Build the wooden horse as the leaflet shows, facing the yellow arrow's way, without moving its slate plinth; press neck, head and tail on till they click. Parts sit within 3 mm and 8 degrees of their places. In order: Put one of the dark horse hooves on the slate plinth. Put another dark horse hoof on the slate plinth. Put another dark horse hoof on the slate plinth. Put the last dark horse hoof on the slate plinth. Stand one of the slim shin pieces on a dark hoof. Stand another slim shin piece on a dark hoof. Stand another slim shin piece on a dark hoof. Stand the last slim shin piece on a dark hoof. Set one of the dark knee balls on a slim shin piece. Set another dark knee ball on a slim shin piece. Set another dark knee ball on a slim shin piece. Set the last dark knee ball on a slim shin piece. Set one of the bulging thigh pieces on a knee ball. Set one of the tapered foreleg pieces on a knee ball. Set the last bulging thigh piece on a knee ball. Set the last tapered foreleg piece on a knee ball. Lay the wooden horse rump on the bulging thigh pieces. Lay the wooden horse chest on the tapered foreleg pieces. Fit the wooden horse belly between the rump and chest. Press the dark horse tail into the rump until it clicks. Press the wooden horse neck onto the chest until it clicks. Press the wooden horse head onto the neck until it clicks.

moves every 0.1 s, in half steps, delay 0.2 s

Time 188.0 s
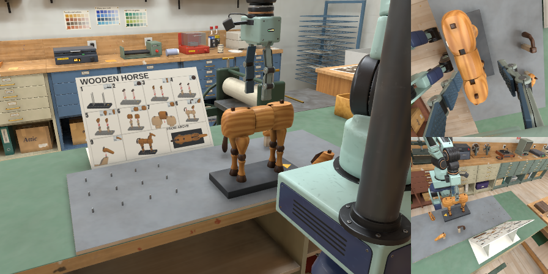C521 R529549477500600500459500591070e583445417

R480564584e493558599
R482566582e488558585
R482568582e484560577
R482566580e481560570
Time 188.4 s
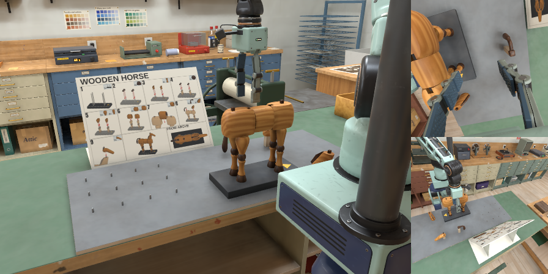C521 R525559497500600498458502591070e585457441

R485566569e480558560
R490558551e485546543
R494548530
R497534516
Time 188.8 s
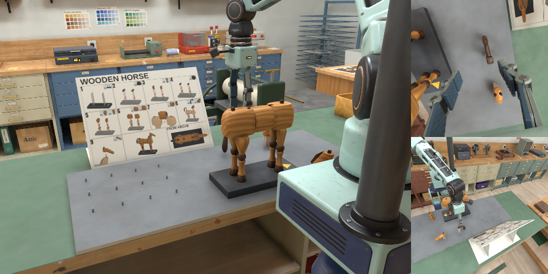C521 R521575514500600498459502591070e579474460

R498518506
hold
hold
hold
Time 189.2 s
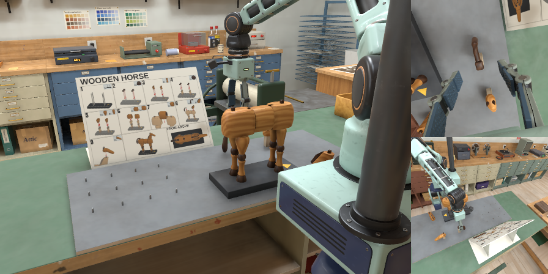C521 R520581518500600499459501591070e579476462

R500518500500500500460
R500534500500500500460
R500540500500500500460
R500532500500500502465
